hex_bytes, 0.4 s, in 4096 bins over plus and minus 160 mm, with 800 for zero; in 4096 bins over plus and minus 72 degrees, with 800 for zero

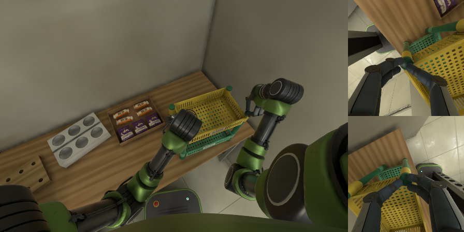R 361 631 402, 2 100 -2, 19 -2 -98, 8, tips 0 -16 146, 12 11 144, -12 9 144. L 52 631 279, 0 100 0, 24 0 97, 7, tips 0 9 142, 12 -13 146, -12 -18 148. Base. Camera 972, 0 86 51, 100 0 0

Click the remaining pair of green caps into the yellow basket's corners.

80E7F96D3800800800C9A8008008008008358108008448037FD80C6CD800800800B7380083C8118008417ED80085E7DD7FF802801
